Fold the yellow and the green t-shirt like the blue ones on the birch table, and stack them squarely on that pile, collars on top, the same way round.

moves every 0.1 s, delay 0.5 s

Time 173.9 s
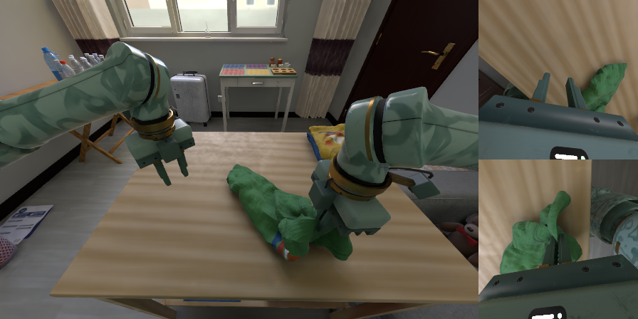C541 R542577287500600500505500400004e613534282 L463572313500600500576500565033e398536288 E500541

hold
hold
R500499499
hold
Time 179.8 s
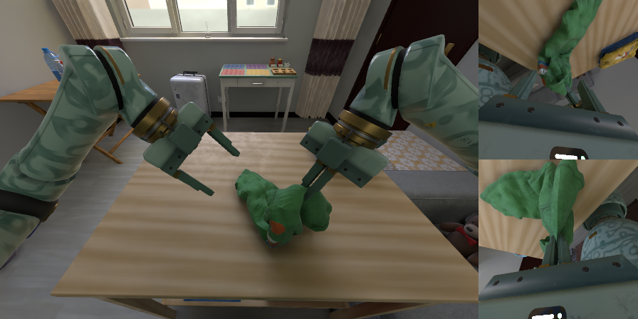C541 R532565296463592486561513422004e613546282 L493557303565576500552456574080e404560288 E500541

R501498501505489494500 L501503498489490496500
R501498500505489494500 L501503498490490496500
R501498501505489494500e494485503 L502504498490490496500
R500498501505489494500e495481502 L503504498490491497500
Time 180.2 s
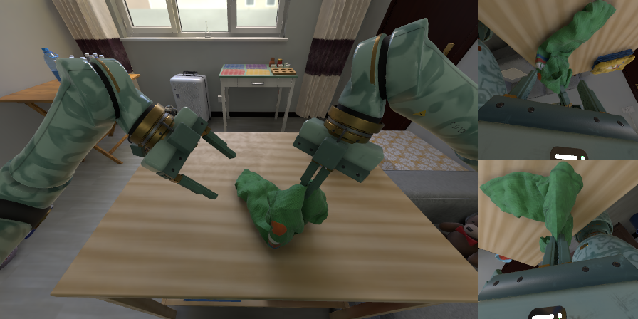C541 R532564297476596489576511436004e608541286 L493558302570572499534468588080e401562285 E500541

R500497501504490494500 L503503498491491497500
R501498501504492495500e495486501 L502503499492492497500
R501498501504492496500 L502503499493493497500
R501498500503493496500 L503503499494494498500
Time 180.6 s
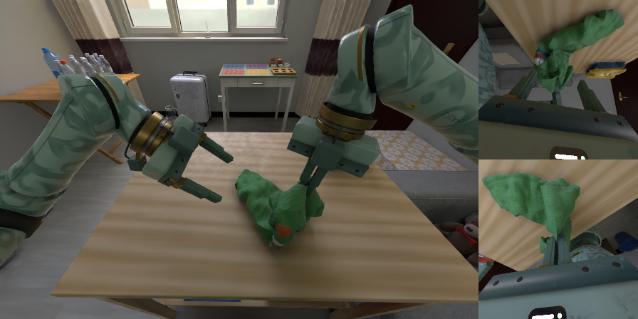C541 R533563298488599493588507452004e604535288 L494560301574567499517483597080e398566282 E500541

R500499500501496497500 L502502499496496499500
hold
R500499499 L500499499
hold
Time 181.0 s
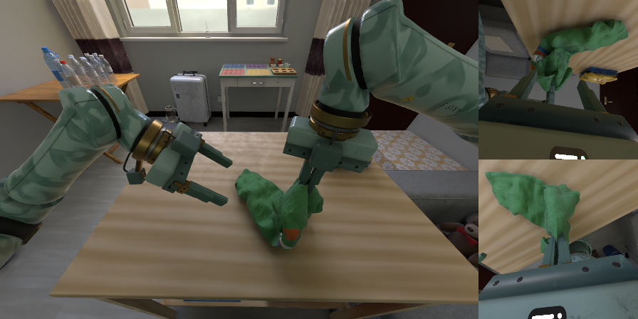C541 R533562298497600498594502465004e602528289 L495561301577563500504495600080e397567281 E500541

hold
hold
hold
hold
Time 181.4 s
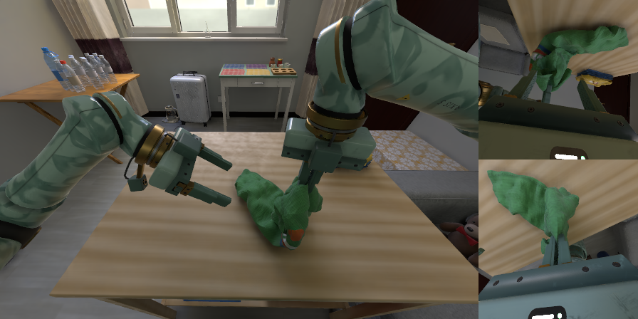C541 R533562299500600499595499470004e601527289 L496562301578562501499500600080e397568280 E500541

L505501500500500500462
L511502501
L517504503e517507508
L521505504
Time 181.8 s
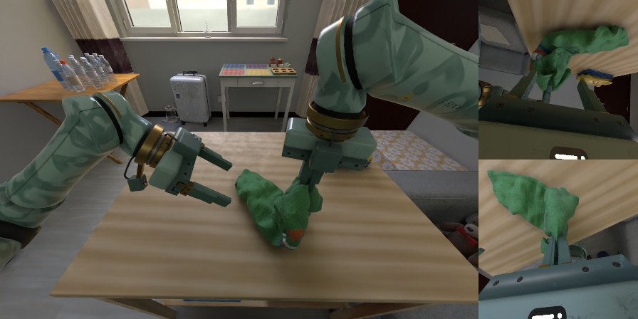C541 R533562298500600499595500470004e601527289 L496562301578562501499500600080e397568280 E500541

L525506505
L528507505
L529507506
L529507505
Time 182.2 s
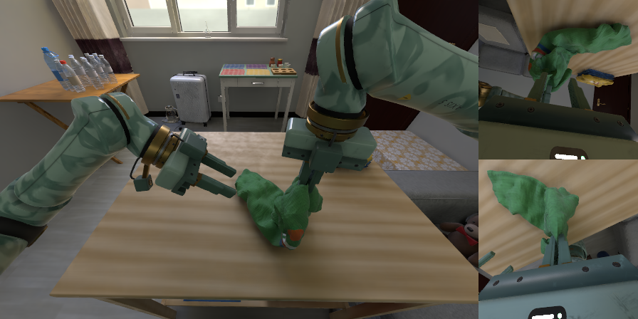C541 R533562299500600499595500470004e601527289 L500563301578562500499500600042e400569282 E500541

L526506504
L523505504
L519504503
L514503502
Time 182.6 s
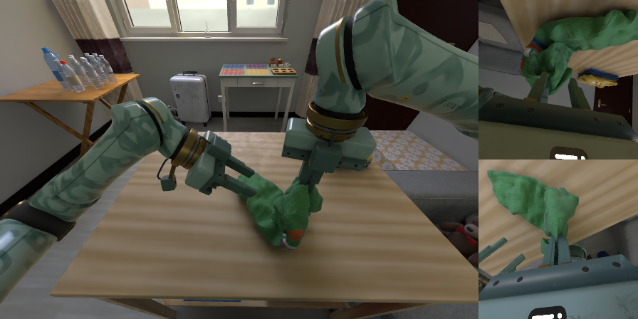C541 R533562299500600499595500470004e601527289 L509566304578562500499500600042e408571286 E500541

L507501501
L502500500
hold
hold
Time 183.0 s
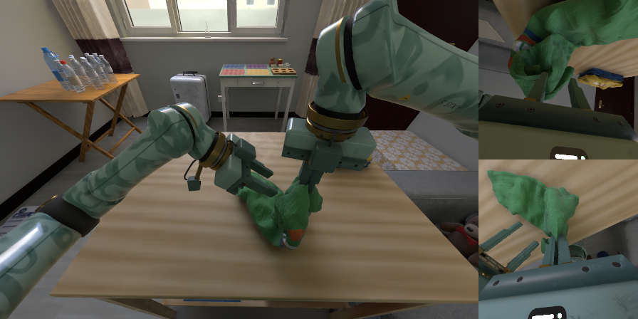C541 R533562299500600499595500470004e601527289 L520568306578562500499500600042e417572289 E500541

L503501499
L506503499
L509505500e510506499
L511506500
L513506499
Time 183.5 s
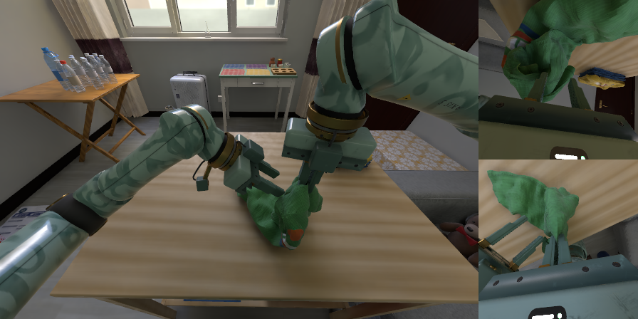C541 R533562299500600499595500470004e601527289 L523569307578562501499500600042e421573290 E500541

L514507499
L514507499
L513507499
L510505499
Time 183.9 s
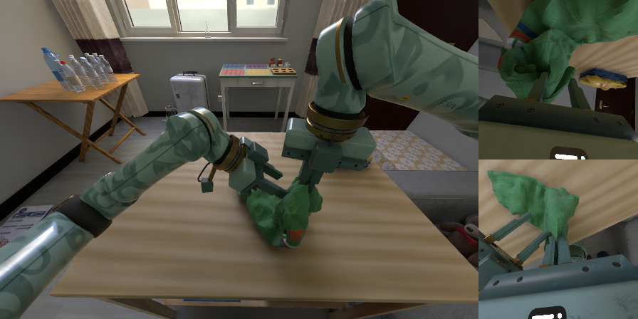C541 R533562299500600499595500470004e601527289 L526571307578562501499500600042e424575290 E500541

L507504500
L504502500
hold
hold
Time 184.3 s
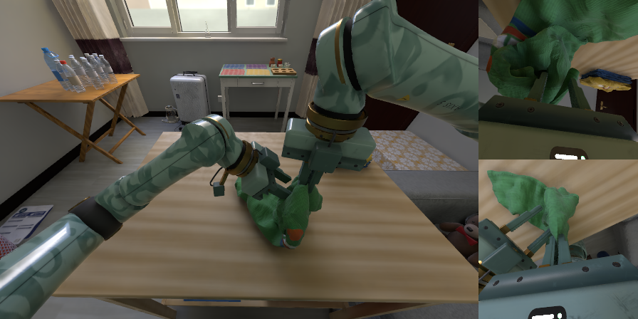C541 R533562299500600499595500470004e601527289 L532574307578562501499500600042e429577290 E500541

L500499499
hold
hold
hold
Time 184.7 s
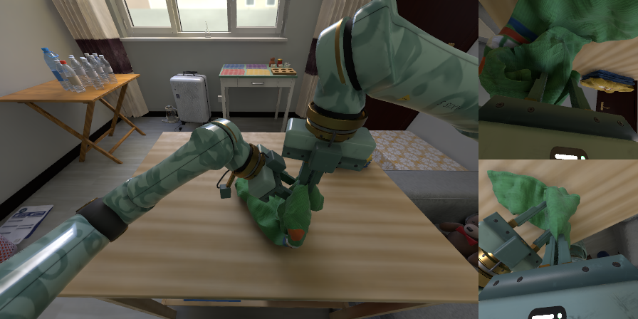C541 R533562299500600499595500470004e601527289 L534575307578562501499500600042e431577290 E500541

L500500499500500500490
L500500499500500500490
L500499499500500500490
L500499500500500500490
L500499500500500500490
L500500499500500500490
L500500499500500500491
L500500499500500500494
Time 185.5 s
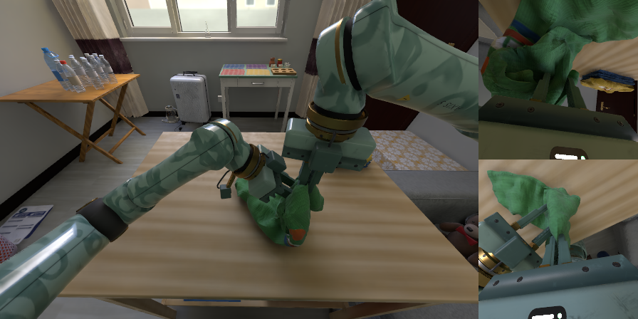C541 R533562299500600499595500470004e601527289 L534575307578562501499500600032e431577290 E500541

L500499500500500500495
hold
hold
hold
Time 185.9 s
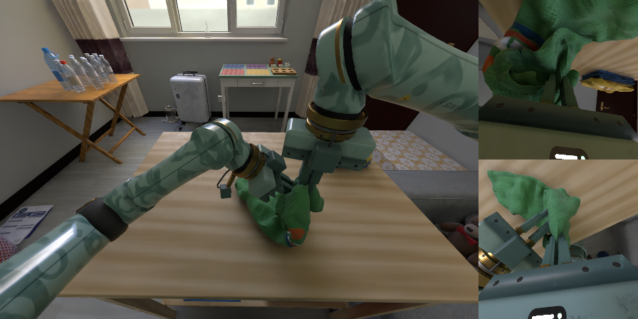C541 R533562299500600499595500470004e601527289 L534575307578562501499500600012e431577290 E500541

L500500499500500500490
hold
hold
hold
hold
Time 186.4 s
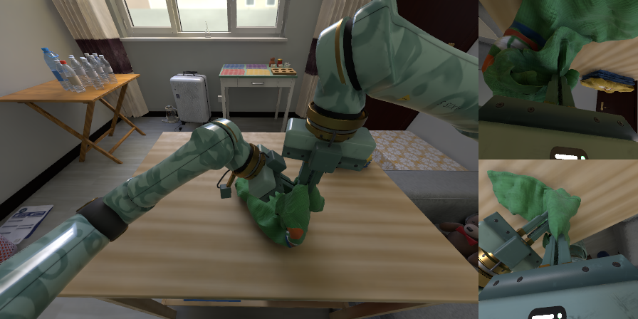C541 R533562299500600499595500470004e601527289 L534575307578562500499500600004e431577290 E500541

hold
hold
hold
hold
hold
R500499499500499500509
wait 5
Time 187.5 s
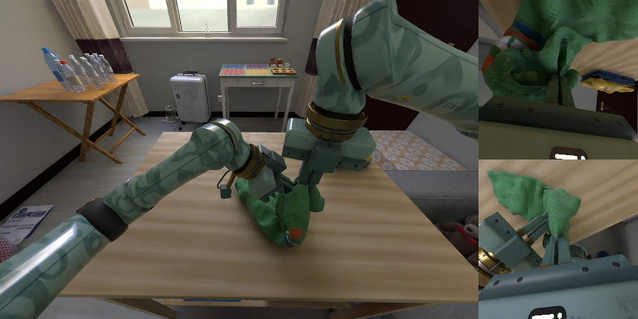C541 R533562299500600499595500470004e601527289 L534575307578562500499500600004e431577290 E500541

hold
L497499500
L494498500
L491498500
L489497499
L488497499
L486497500
L484497500
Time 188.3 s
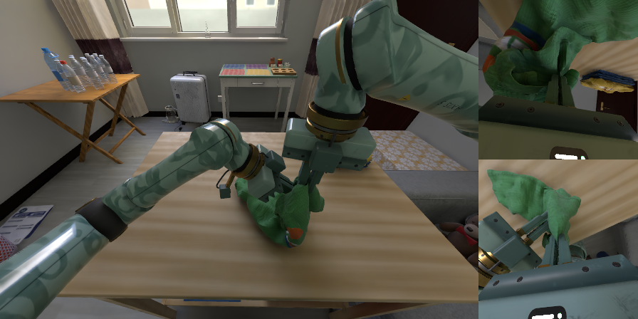C541 R533562299500600499596500470005e601527289 L533575307578562500499500600004e430577290 E500541

L483497500
L483497500
R500500499500501500509 L483497501e487502495
L483498502
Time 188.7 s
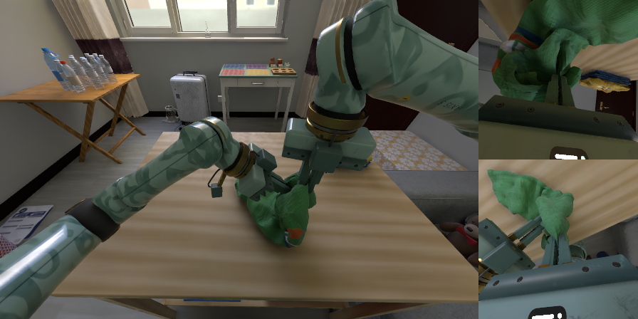C541 R533562299500600499596500470005e601527289 L529574307578562501499500600004e427577290 E500541

L484498500
R501499499 L485497500
L487497501
R501499499500499499509 L490498501
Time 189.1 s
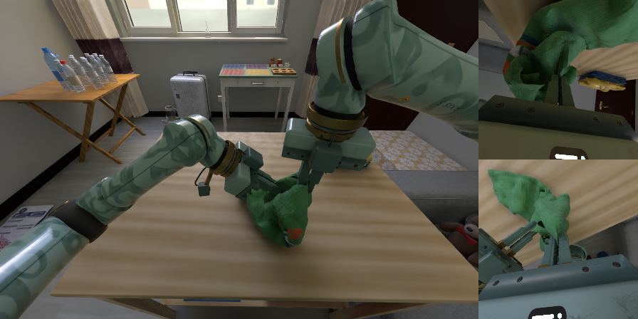C541 R533562299500600500596500470006e601528289 L522573307578562500499500600004e421576288 E500541

L493499499
R500499499500500500509 L496499499
hold
hold
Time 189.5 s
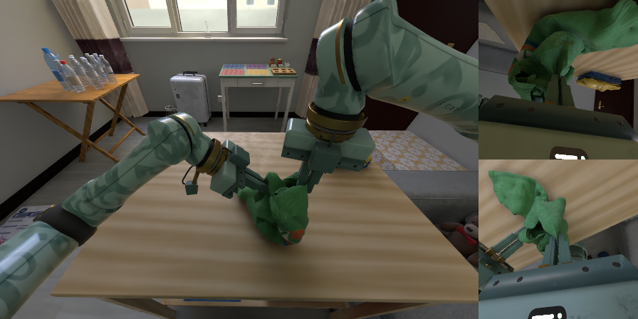C541 R533562299500600500595500470005e601528289 L516573307578562500499500600004e416576287 E500541

hold
hold
hold
hold
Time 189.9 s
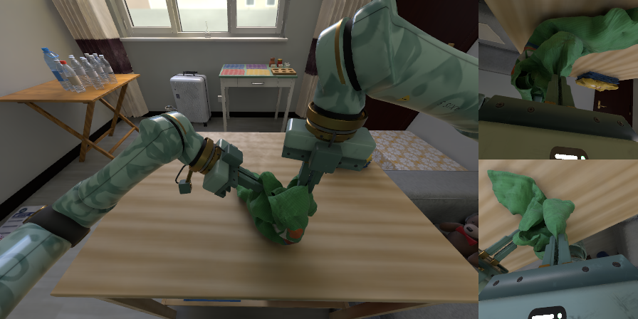C541 R533562299500600499595500470004e601527289 L513572307578562500499500600004e413576286 E500541

hold
hold
hold
hold
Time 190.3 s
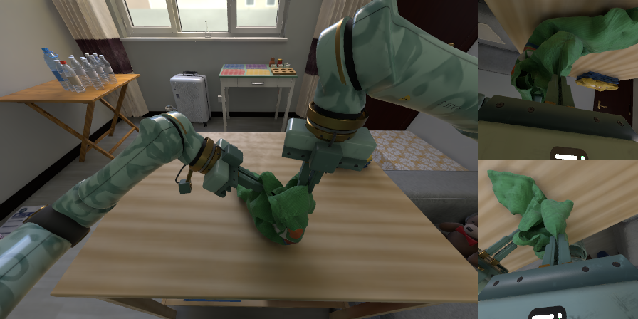C541 R533562299500600499595500470004e601527289 L513572307578562500499500600004e413576286 E500541

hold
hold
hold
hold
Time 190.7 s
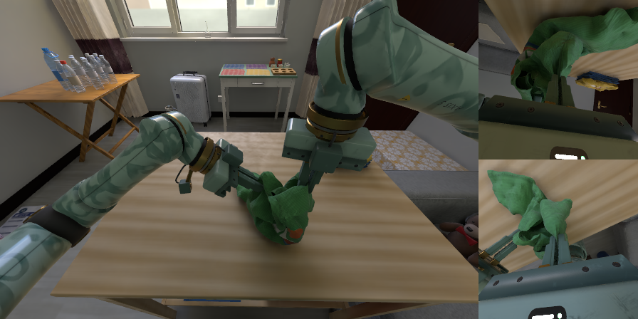C541 R533562299500600499595500470004e601527289 L513572307578562500499500600004e413576286 E500541

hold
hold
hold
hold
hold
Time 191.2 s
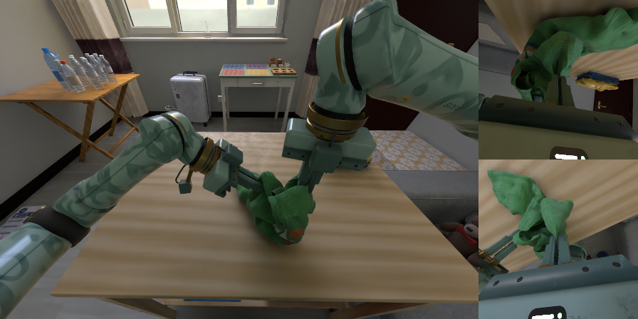C541 R533562299500600499595500470004e601527289 L513572307578562500499500600004e413576286 E500541

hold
R500499501501504500500 L497497500501499503500
R500498502502508501500 L494495500502499506500
R500497503502511501500 L492494500502499508500
R500497503502512501500 L491494500501500508500
R499497504502513502500 L490493501502499509500
R500497504502513502500 L489493501502499510500
R500496504502514502500 L489492501502499511500
R500496505502516501500 L488491501502499511500
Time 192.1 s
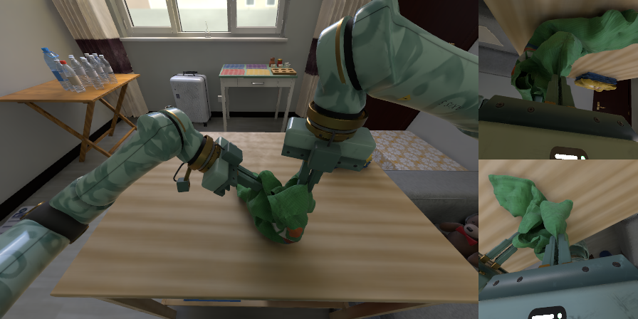C541 R533562299499600501593501463004e602526289 L512571307575566502498499600004e412571288 E500541

R500496505502517501500 L488491501503499512500
R500496505502517502500 L487491501503499512500
R500496505503517502500 L487491501502499512500
R500495505503517502500 L487491501502498513500
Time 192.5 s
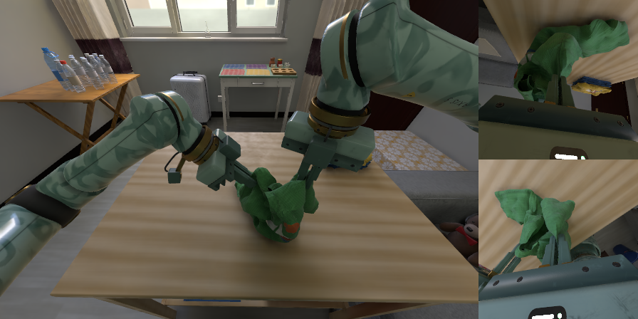C541 R533561301498600504584504446004e603525288 L507569308565576505497496600004e411561291 E500541

R500495505503517502500 L487491501503499513500
R500496505502517502500 L487490501503499513500
R500496506502517501500 L487491501503499513500
R500496506502517501500 L487491501502498512500
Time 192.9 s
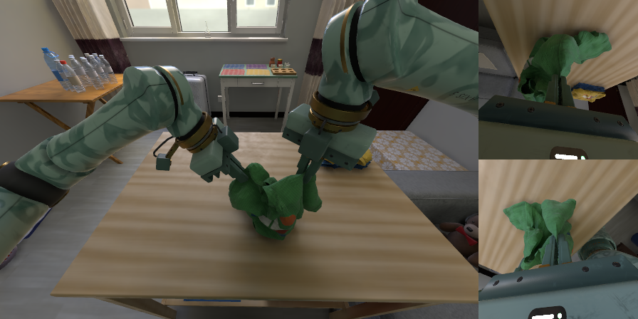C541 R533560303497600507571507430004e603522287 L503566309553584508497492600004e410552293 E500541

R499495505503516502500 L487491501502499512500
R500496504503516502500 L488491501502499512500
R500496504502515502500 L489492501503499511500
R500497504502514501500 L489492500503499510500
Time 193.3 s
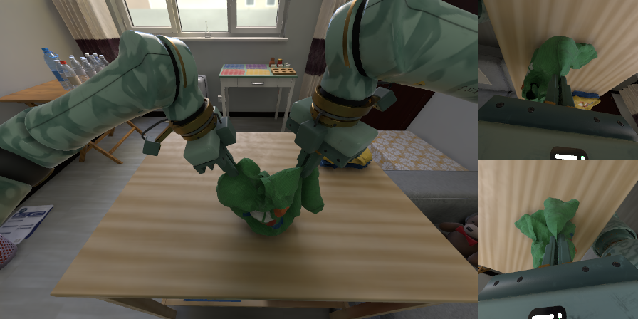C541 R533558306496599512548512413004e603518285 L497562309535593513497488599004e412536295 E500541

R500496504502513501500 L489493500502499509500
R500497504502512501500 L490493500502499509500e506484498
R500497503502511501500 L492494501502499508500
R500498503501510501500 L493495501501499507500
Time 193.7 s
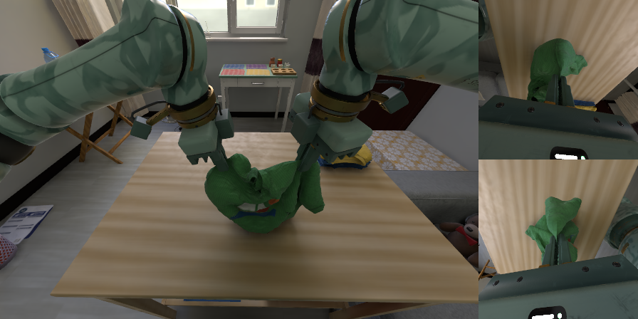C541 R533556308497599516529516406004e603515285 L492559310520597515498485599004e413528294 E500541

R500498501501506501500 L495496500501499504500
L498498499501500502500
hold
hold
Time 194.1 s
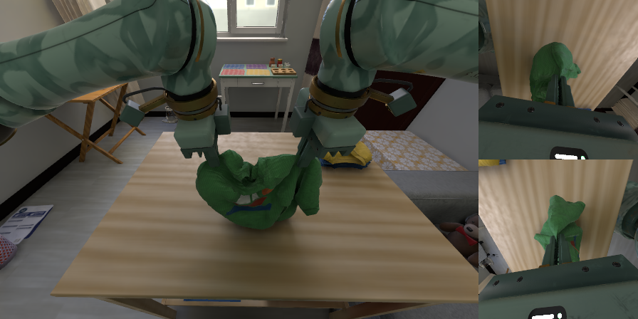C541 R533555310499598518510519402004e602513284 L488556310507598519499481598004e415520293 E500541

hold
hold
hold
hold
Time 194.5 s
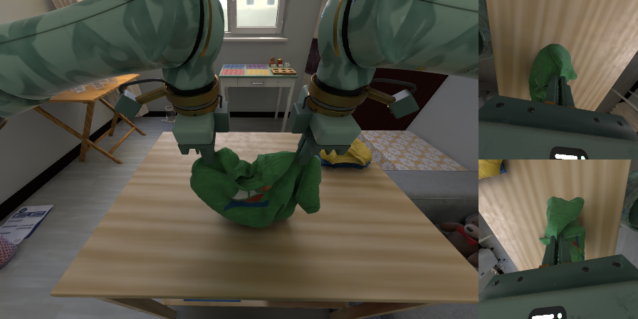C541 R533555311499598520501520402004e602511283 L485555311500598520499480598004e416516292 E500541

hold
hold
hold
hold
R501491500502500500490 L498491500502500500500
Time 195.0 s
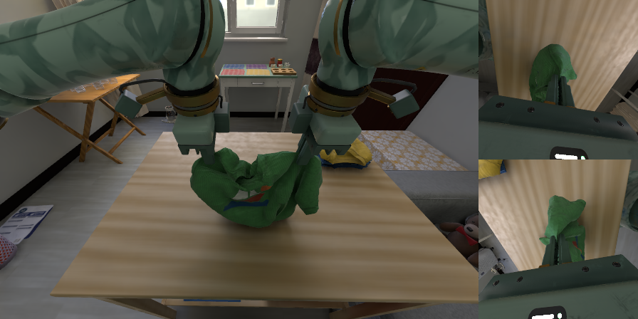C541 R533555311499598520501520402004e602511283 L486555311500598520499480598004e416516292 E500541

R502482502504500500500 L495482501505500500500
R502476502506500500500 L493476502507500500500
R503475502507500500500 L492475502507500500500
R503473504508501500500 L492472504507500500500
R503470505509500500500 L491470505508500500500
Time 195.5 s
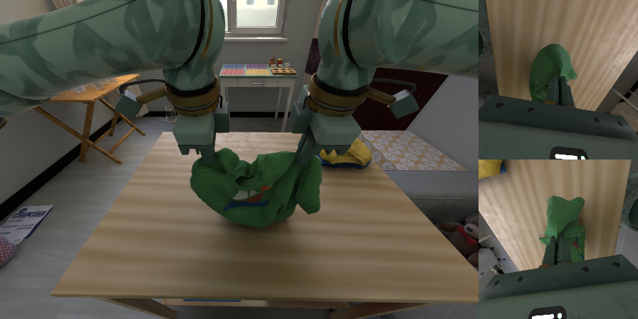C541 R533555311499598520501520402004e602511283 L486555311500598520499480598004e416516292 E500541

R502467506510500500500 L490468506509500500500e494487491
R502466507510500500500 L490466506510500500500e494488491
R501465508510500500500 L491465508511500501500e495486490
R501464508511500500500 L491464509511499501500e497485490
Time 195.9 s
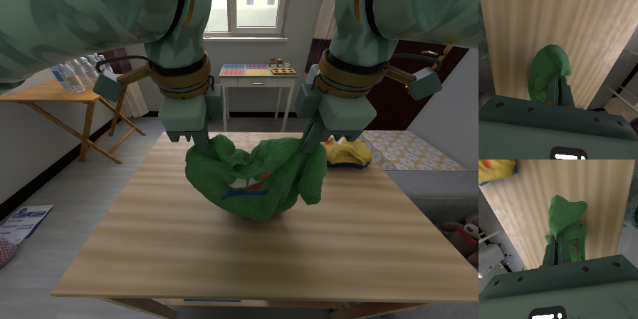C541 R534546312499596527501527404003e603507281 L483546312500596528499472596004e414511290 E500541

R501463509511500500500 L490463509511499500500e496487490
R500463510511500500500 L490462509511500500500e496489491
R499464511511500500500 L490463511511500500500e498491493
R498464512512500500500 L491464513511500500500
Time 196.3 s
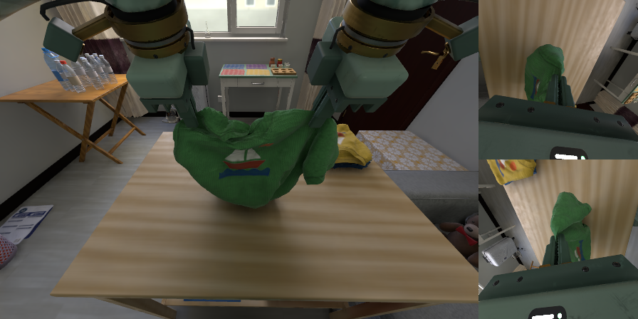C541 R535533315499592540501540408003e603501277 L479533314500592539499461592004e411505286 E500541

R498465513511500500500e492495501 L491465513511500500500
R498467514511500500500 L492467513511500501500
R498469514510500500500 L493469514511500501500
R498470513510500500500 L493470514510500500500
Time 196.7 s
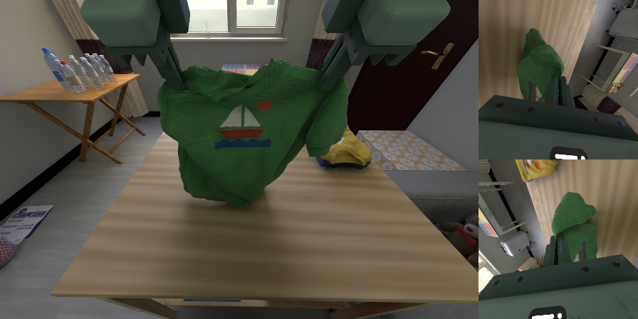C541 R535516320499584555501555416003e601495274 L475516319500584555499445584004e410499281 E500541

R497472513509500500500 L493472513509500500500
R496475513509500500500 L494474513508499500500
R497478512508500500500 L495477512508499500500
R498482510507501500500 L496480510507500500500e504504505
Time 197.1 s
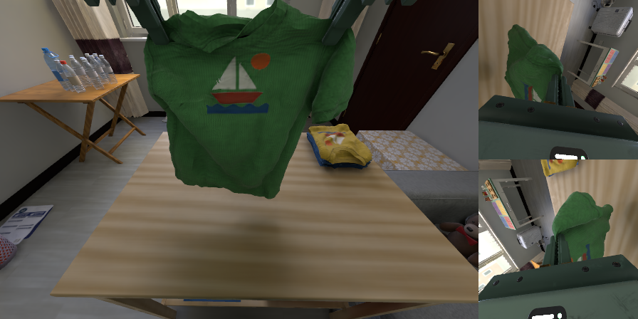C541 R534502326499575567501567425003e597492274 L471502325499575566500434575004e410497279 E500541

R499488505 L497488505e504504505
R499495502 L498495502502500501500
hold
hold
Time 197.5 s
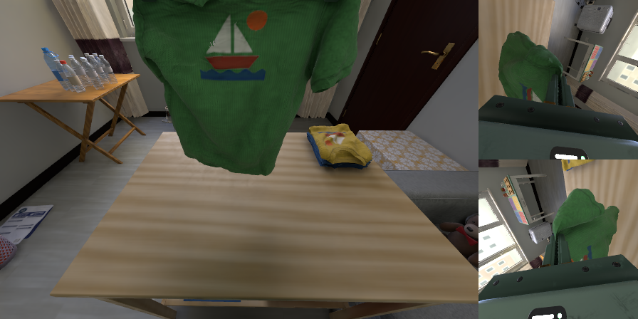C541 R533492331499567574501574433003e594491275 L469492330499567574499426567004e411496280 E500541

hold
hold
L500500499
hold
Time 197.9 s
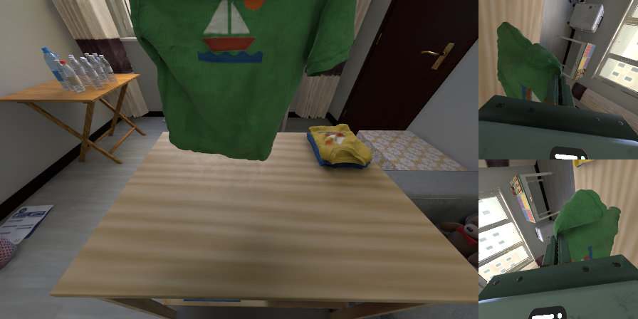C541 R533487334499562578500578438003e592491276 L468487333500563578499422563004e413497282 E500541

E500490
E500468
E500443
E500431
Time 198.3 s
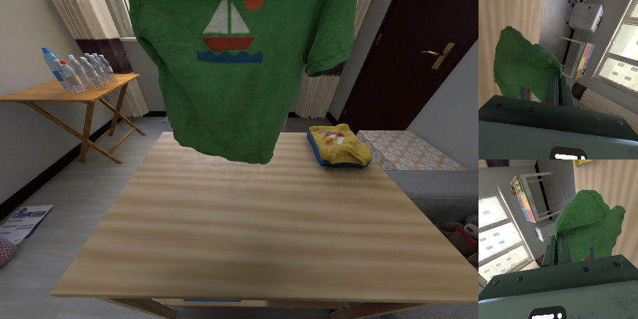C541 R532487334499562578500578438003e592491276 L468487333499562578500422562004e413497282 E500541

E500442
hold
hold
hold
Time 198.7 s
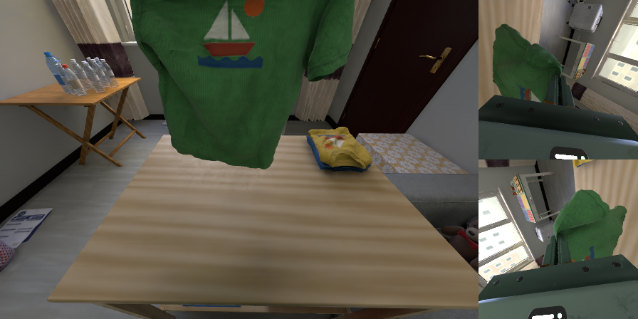C539 R532488333499562578500578438003e592492275 L468488333499562578500422562004e413498281 E500539

hold
hold
hold
hold
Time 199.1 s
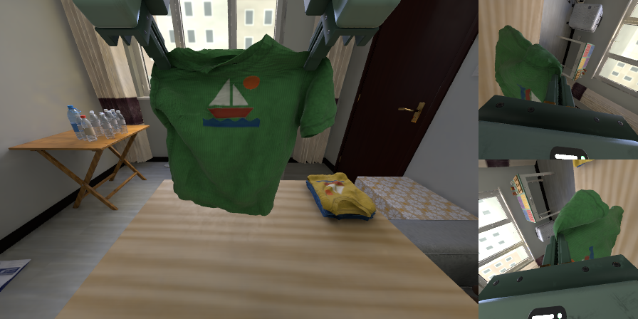C524 R532494332499562578500578438003e592497274 L468494331499562578500422562004e413504279 E500525

hold
hold
hold
hold
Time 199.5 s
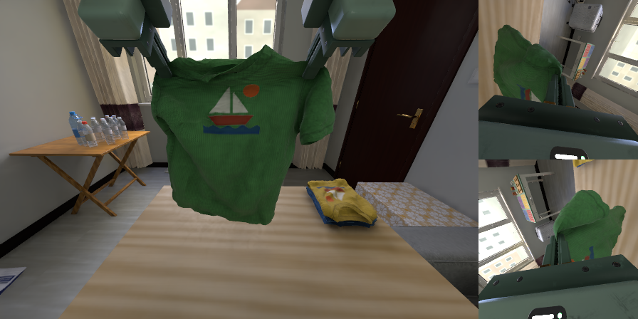C524 R532494332499562578500578438003e592498274 L468494331499562578500422562004e413504279 E500524

hold
hold
B500502500
B498510500
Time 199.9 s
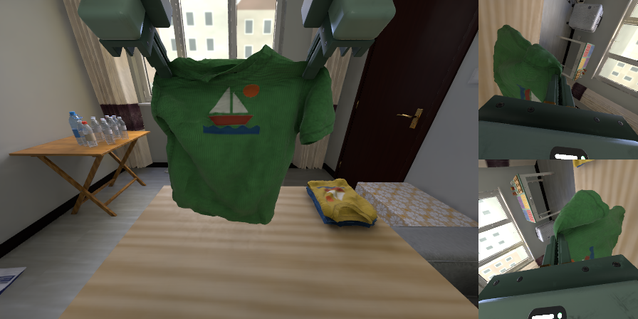C524 R532494332499562578500578438003e592498274 L468494331499562578500422562004e413504279 E500524

B495522501
R497499498 B492534501
B491543501
B490549501
B489551501
